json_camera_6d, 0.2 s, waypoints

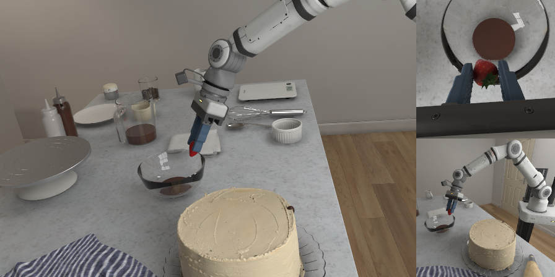R -32 13 999, -34 90 26, -30 -37 88, 31. Camera 556, -12 -90 -42
{"arm": {"position": [-0.032, 0.013, 0.999], "rotation": [-0.890, -0.224, -0.396, -0.299, -0.367, 0.881], "gripper": 0.031}}

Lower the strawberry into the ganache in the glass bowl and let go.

{"arm": {"position": [-0.050, 0.011, 1.006], "rotation": [-0.909, -0.197, -0.368, -0.275, -0.381, 0.883], "gripper": 0.029}}
